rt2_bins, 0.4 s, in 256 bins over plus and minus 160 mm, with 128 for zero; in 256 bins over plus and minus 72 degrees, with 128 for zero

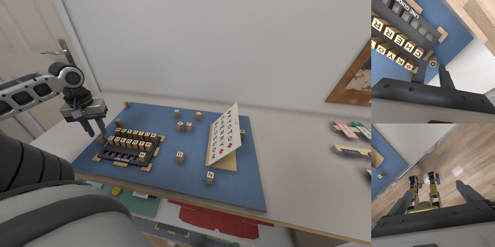R 290 -170 264, 0 0 -100, 0 -100 0, 110. L 217 530 73, 0 0 -100, -77 64 0, 30. Base. Head 37 40. Camera 108 51 432, 61 46 -65, 60 -80 0

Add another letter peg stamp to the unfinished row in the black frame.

0 128 128 128 128 128 128 0 129 129 111 128 128 128 186 128 128 128 128 128
